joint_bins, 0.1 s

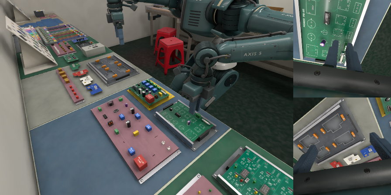R joints 98 14 -83 80 -84 101 -113, 485 -22 205, 0 0 -100, 0 100 0, 110. L joints 78 98 -88 125 85 -82 137, 301 424 59, 0 2 -100, -94 -33 -1, 17. Torso joints 336. Base. Camera 572 768 454, -20 -75 -63, -96 29 -4

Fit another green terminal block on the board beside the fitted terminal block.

128 128 128 128 128 128 128 255 128 113 131 119 128 124 134 39 128 128 128 128
